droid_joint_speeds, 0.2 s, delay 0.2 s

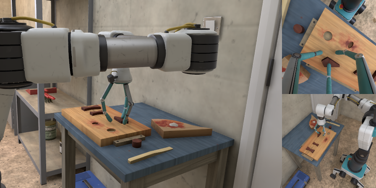R joints 105 21 -89 124 93 -90 8, 470 58 48, 2 1 -100, -9 100 1, 52, tips 0 -33 199, 28 16 200, -27 16 197. Torso joints 203. Camera 18 -720 350, 56 80 -22, 82 -56 6

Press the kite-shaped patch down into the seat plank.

[0.07, 0.54, 0.13, 0.38, 0.17, -0.08, -0.01, 0.68, 0.000, 0.000, 0.000, 0.000, 0.000, 0.000, 0.000, 0.000, 0.000, 0.001]
